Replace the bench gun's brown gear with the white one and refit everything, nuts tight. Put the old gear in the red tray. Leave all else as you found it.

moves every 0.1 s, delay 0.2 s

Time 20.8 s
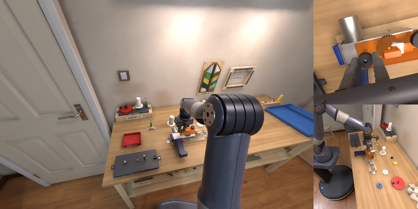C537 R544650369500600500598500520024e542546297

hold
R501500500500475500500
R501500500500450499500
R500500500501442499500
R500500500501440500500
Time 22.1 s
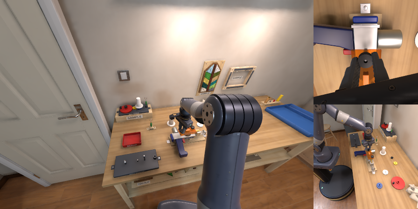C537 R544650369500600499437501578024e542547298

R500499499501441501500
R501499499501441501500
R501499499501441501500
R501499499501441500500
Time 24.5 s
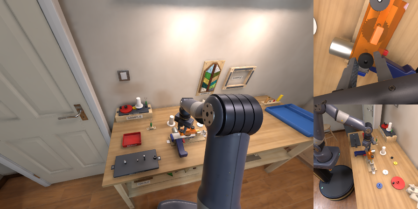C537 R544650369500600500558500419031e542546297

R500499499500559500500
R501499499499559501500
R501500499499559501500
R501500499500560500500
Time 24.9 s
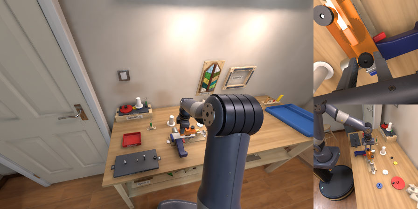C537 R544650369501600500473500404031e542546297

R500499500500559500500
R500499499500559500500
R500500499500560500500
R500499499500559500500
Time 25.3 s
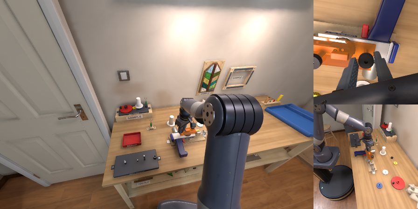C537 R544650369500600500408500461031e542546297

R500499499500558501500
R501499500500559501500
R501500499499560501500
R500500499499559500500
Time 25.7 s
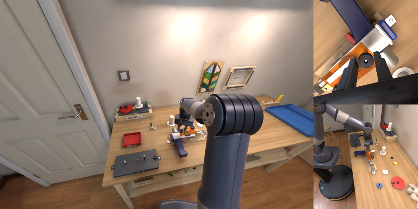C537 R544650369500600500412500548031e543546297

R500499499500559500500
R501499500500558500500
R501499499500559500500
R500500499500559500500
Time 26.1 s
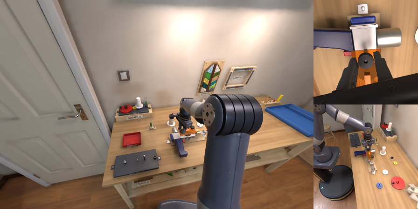C537 R544650369500600500484500599031e542546297

R500499499500559500500
R501500499500559500500
R501500500500559500500
R500499499500554501469
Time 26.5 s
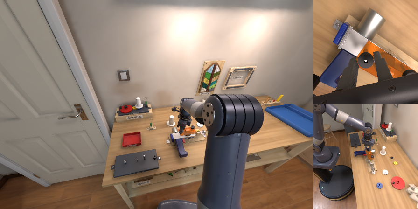C537 R544650369500600500567500574031e542546297

R500499499500534501500
R501499499500513500500
hold
hold
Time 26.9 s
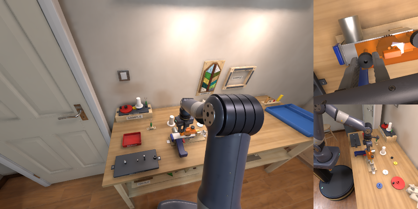C537 R544650369500600500598500520025e542546297

hold
R501499499500474500500
R501499499500449500500
R501499499501442500500
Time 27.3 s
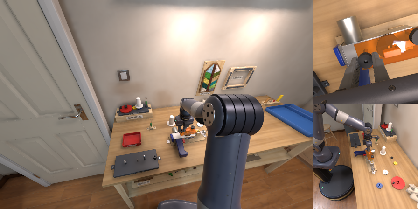C537 R544650369500600500594500535025e543546297

R501499499501442500500
R501499499501442499500
R501499499501441499500
R501499499501440499500
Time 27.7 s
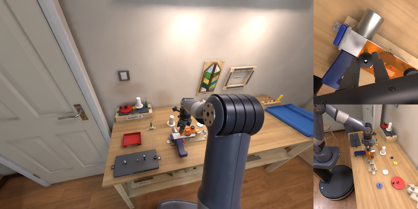C537 R544650369499600500533500594025e543546297

R501499499500441499500
R500499499500441500500
R500499499501441500500
R500499499501441500500
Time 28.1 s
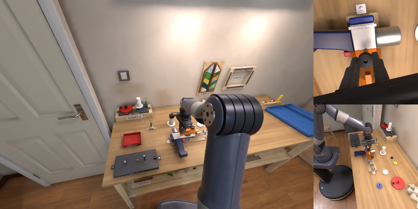C537 R544650369500600500446500584024e543546297

R500499499500441500500
R501499499500441500500
R501499499501441500500
R501499499501441500500
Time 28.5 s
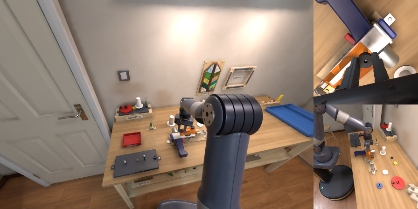C537 R544650369500600499400500510024e542546297

R501499499500441500500
R501499499500441500500
R501499499501441500500
R501499499501441500500
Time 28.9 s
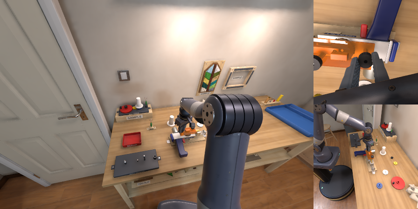C537 R544650369500600499430500428024e542546297

R501499499500441500500
R501499499500441500500
R501499499501440500500
R501499499501441500500
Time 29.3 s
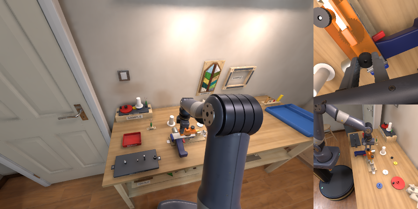C537 R544650369500600500502499400024e542546297

R501499499501441500500
R501499500501442500500
R501499500501445500500
R501499500501466500500
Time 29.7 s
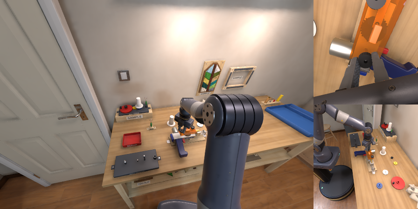C537 R544650368500600499586500449024e542546297

hold
R501499500501498500500
hold
R501499500501504500510
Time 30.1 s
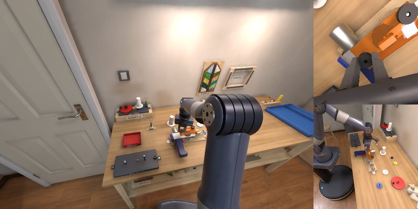C537 R544650369500600499597499477024e542546297

R501499500501523500507
R501499500501544500500
R500499499500553501500
R500499499500554501500
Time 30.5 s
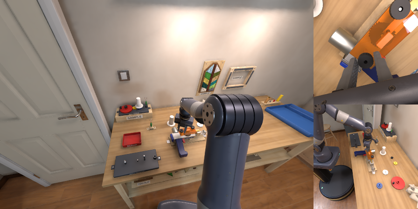C537 R544650369501600500584499446031e542546297

R501499499500554500500
R501500499500555500500
R500500499500554500500
R500500499499553500500
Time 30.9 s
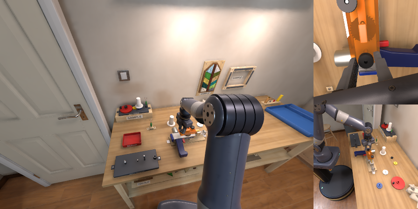C537 R544649369500600500516500401031e542546297

R500499499499554500500
R500499499500555500500
R500499499500555500500
R500500499500554501500
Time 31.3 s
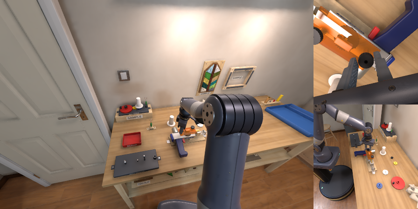C537 R544649369501600499439500421031e542546297

R501500499500554501500
R501499499500554500500
R500499500500554500500
R500499500500550500469
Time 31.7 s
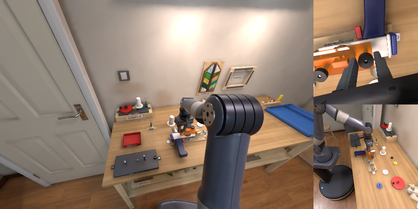C537 R544650369500600500400500491031e542546297

R501500499500531500500
hold
hold
R500500499500500500500
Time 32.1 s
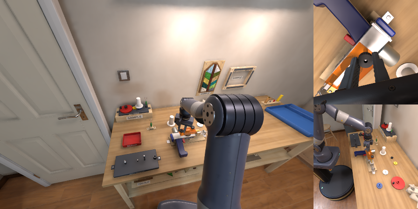C537 R544649369500600500408500539025e542546297

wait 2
R501500499500477500500
R501499499500454500500
R501499499500447500500
R501499499500446500500
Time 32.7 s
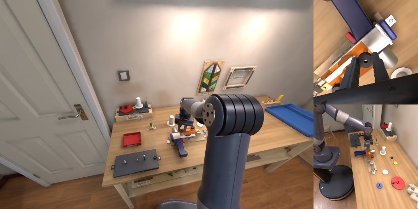C537 R544649369500600500400500506025e542546297

R501499499500446500500
R501499499500446499500
R501498499501447499500
R501498499501446500500
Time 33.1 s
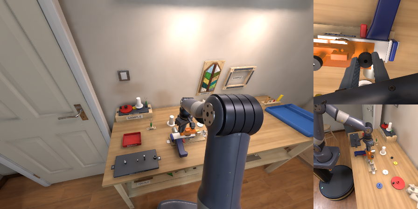C537 R544649369500600499428500431025e542546297

R501498499500445500500
R501498499500446500500
R501498499501446500500
R501498499501446500500
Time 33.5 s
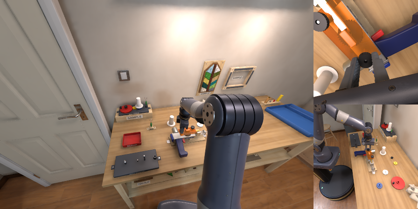C537 R544649369500600499502499400024e542546297

R501497499501446500500
R501497499501446500500
R501498499501446500500
R500500499500450500500
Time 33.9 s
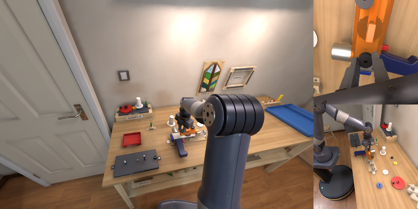C537 R544649369500600500575500434024e542546296

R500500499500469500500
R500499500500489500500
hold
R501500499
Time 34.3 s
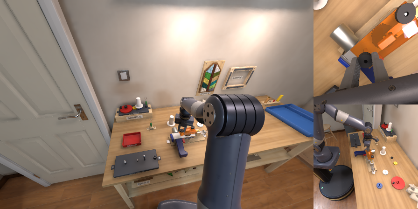C537 R544649369500600500597500476024e542546297

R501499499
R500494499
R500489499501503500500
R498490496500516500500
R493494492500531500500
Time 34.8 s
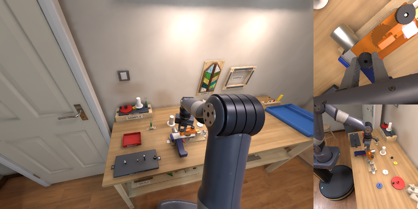C537 R544647369500600500597500476024e542545295

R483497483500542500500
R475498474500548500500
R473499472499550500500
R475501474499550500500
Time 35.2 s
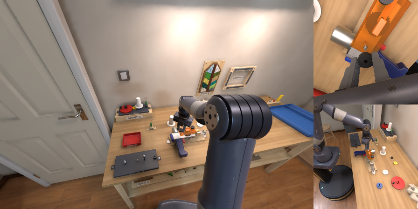C537 R539645363501600501573500431025e540542289

R480506479500552500500
R484510483500553501500
R487515486500552501500
R489519488499552500500
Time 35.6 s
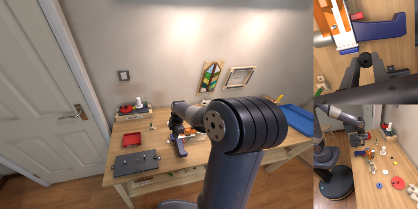C537 R529646354502600500514500401024e538541285

R491524491499552500500
R494528493500552501500
R496532494500550501500
R498532496500545500500
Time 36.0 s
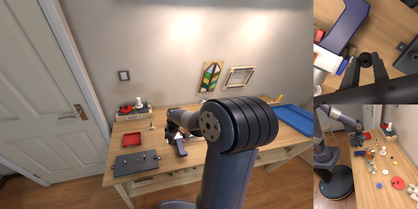C537 R524656349501600499431500427024e535542288

R499526499500532500500
R500520499500519500500
R501515499500509500500
R501511499
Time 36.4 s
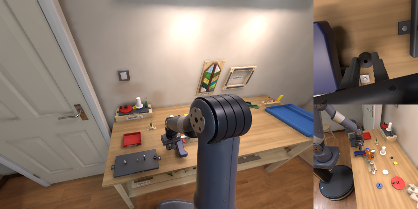C537 R523669348500600499403500477024e533546296

R501506500
hold
hold
R501499499
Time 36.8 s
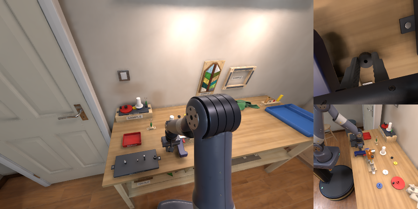C537 R523673348500600499402500482024e532547298

hold
hold
R500500500
R500500500500500500511
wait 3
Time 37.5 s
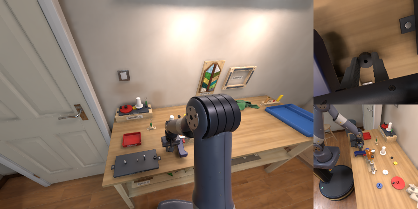C537 R523673348500600499402500481032e532547298

R501497499
R501491499
R501483499501505500500
R501472500501518500500
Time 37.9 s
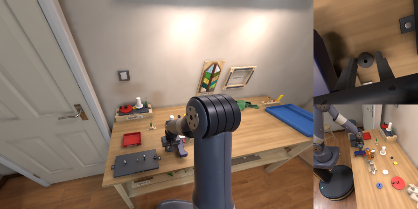C537 R523672348500600499402500481035e533547297

R502464501500531500500
R505461503500541500500
R508463504500548500500
R511468506500551500500
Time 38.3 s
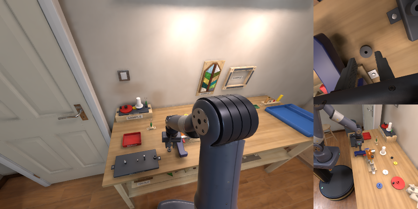C537 R523660348500600500401500515035e535542287

R513475508499551500500
R517481511499551500500
R520487513500550499500
R524492516500550499500
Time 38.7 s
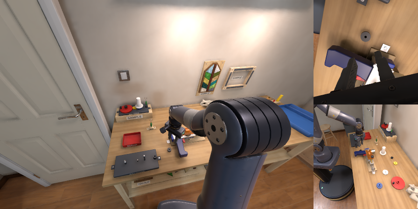C537 R528647352500600499440501580035e538540283

R528496518500551500500
R532499521501551500500
R534500522500551500500
R535500523500551500500
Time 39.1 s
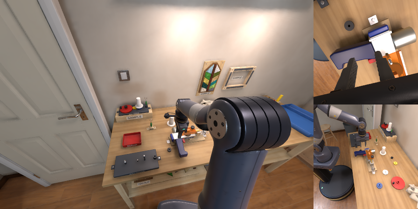C537 R540644359500600499513501599035e541542288

R536500524500549499500
R539500526500547499500
R537501525501545500500
R528502518501542500500
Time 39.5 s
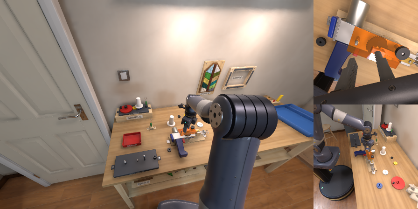C537 R553644368500600499572501570035e546545295

R518502511500536499500
R509503505500523499500
R502504501500511500500
hold
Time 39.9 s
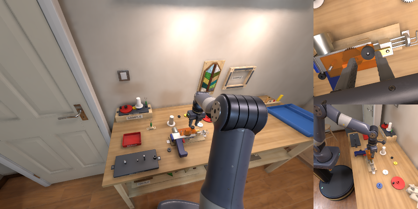C537 R566645377500600499599500513035e551550302

R500500499501501500500
hold
R500499499500500500500
hold
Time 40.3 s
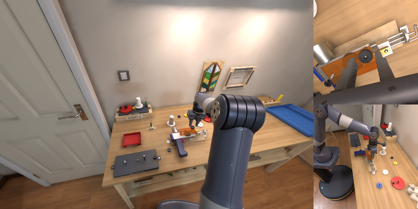C537 R566646377500600500600500502035e551550303

hold
R500501499
R500504499
R500508498
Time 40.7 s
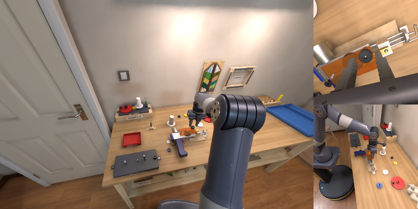C537 R566646377500600499600500503035e551550303

R500510498
R500508499
R500505500501500500500
hold
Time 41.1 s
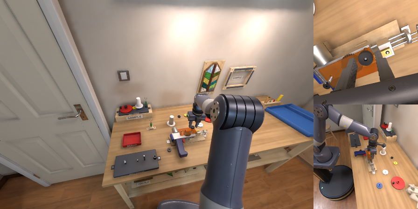C537 R566650377500600499600500503035e551551304

hold
R500499499500500500465
hold
hold
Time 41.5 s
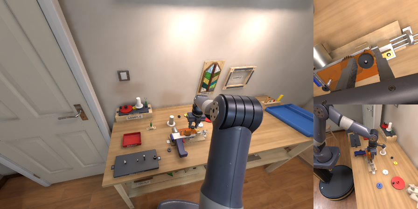C537 R566651377500600500600500503035e551551304

hold
hold
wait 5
R499500499500475500500
R499499499500450500500
